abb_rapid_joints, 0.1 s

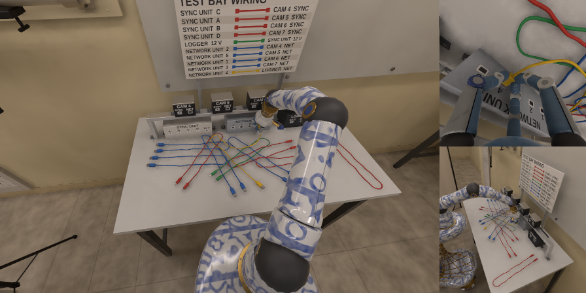R joints 35 53 30 77 -29 39 -102, 672 -163 852, 30 0 -95, -21 97 -6, 8, tips 0 -16 147, 8 7 144, -5 8 144. Torso joints 504. Base. Head -8 50. Camera 16 140 1524, 64 -9 -77, -14 -99 0
MoveAbsJ [35.0,53.2,30.1,77.3,-28.6,39.4,-102.3], vmax, fine, tool0;
g_MoveTo 8.3;
Set_thumb [0.0,-15.9,146.9];
Set_index [8.0,7.5,144.0];
Set_middle [-4.6,8.3,144.2];
Set_torso [503.7];
Set_base [0.0,0.0,0.0];
Set_head [-8.0,50.0];

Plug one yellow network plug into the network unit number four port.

MoveAbsJ [34.3,54.5,30.2,74.9,-28.6,40.2,-102.6], vmax, fine, tool0;
g_MoveTo 12.8;
Set_thumb [0.0,8.3,132.7];
Set_index [-13.6,-8.1,126.6];
Set_middle [15.5,-8.8,125.8];
Set_base [0.1,0.0,0.0];
